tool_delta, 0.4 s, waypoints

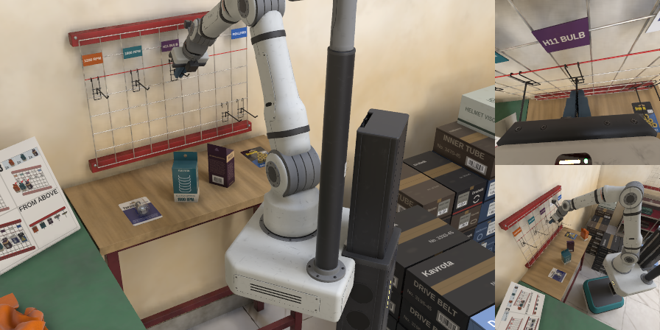R -227 664 1812, -42 75 51, 85 14 51, 3. Camera 1018, 0 48 87, 100 1 0

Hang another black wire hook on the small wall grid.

R507502514500499500497
